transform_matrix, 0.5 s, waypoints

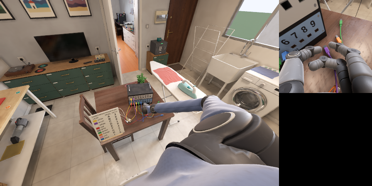R 699 -563 790, 47 -59 -66, -87 -44 -22, 0, tips 0 -22 169, 15 18 178, -15 -25 119. Base. Camera 125 -54 1737, 61 -39 -69, -54 -84 0
matrix: 0.162 -0.870 0.466 0.699 -0.678 -0.441 -0.588 -0.563 0.717 -0.220 -0.662 0.790; gripper: 0.000; thumb: 0.000 -0.022 0.169; index: 0.015 0.018 0.178; middle: -0.015 -0.025 0.119
base: 0.000 0.000 0.000

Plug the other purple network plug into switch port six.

matrix: 0.134 -0.908 0.396 0.698 -0.638 -0.385 -0.667 -0.560 0.759 -0.163 -0.631 0.766; index: 0.015 0.019 0.178
